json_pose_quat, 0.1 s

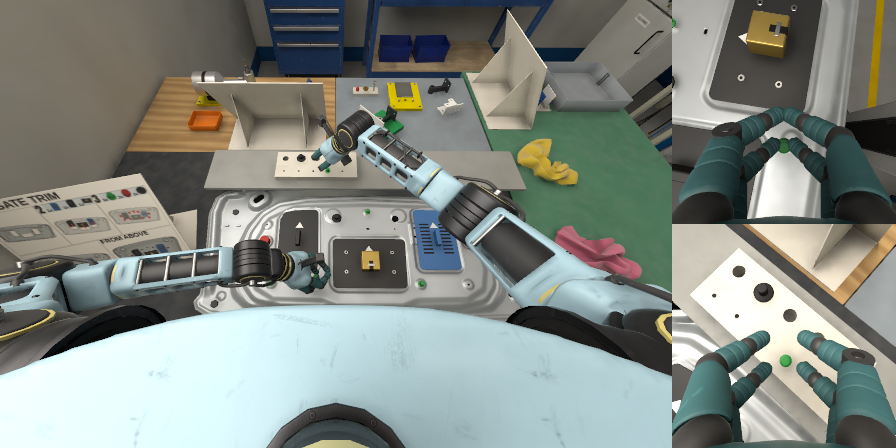R 615 36 78, 39 36 -85, 67 -74 0, 25, tips 19 -21 131, 19 21 131, -19 21 131, -19 -21 131. L 254 42 40, 9 -53 -84, -99 -17 0, 0, tips 18 6 130, 19 -6 130, -19 -11 131, -19 11 131. Base. Head 0 64. Camera 116 2 634, 43 0 -90, 0 -100 0
{"right": {"position": [0.615, 0.036, 0.078], "rotation": [0.100, -0.897, -0.345, -0.257], "gripper": 0.025, "thumb": [0.019, -0.021, 0.131], "index": [0.019, 0.021, 0.131], "middle": [-0.019, 0.021, 0.131], "ring": [-0.019, -0.021, 0.131]}, "left": {"position": [0.254, 0.042, 0.040], "rotation": [0.178, 0.734, -0.619, 0.214], "gripper": 0.000, "thumb": [0.018, 0.006, 0.130], "index": [0.019, -0.006, 0.130], "middle": [-0.019, -0.011, 0.131], "ring": [-0.019, 0.011, 0.131]}, "base": [0.000, 0.000, 0.000], "head": [0.001, 1.120]}

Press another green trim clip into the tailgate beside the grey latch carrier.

{"right": {"position": [0.622, 0.040, 0.069], "rotation": [0.096, -0.899, -0.338, -0.260], "index": [0.019, 0.020, 0.131], "middle": [-0.019, 0.020, 0.131]}, "left": {"position": [0.243, 0.039, 0.025], "rotation": [0.182, 0.724, -0.631, 0.212], "thumb": [0.018, 0.000, 0.128], "index": [0.019, 0.004, 0.125], "middle": [-0.019, 0.004, 0.125], "ring": [-0.019, -0.002, 0.126]}}
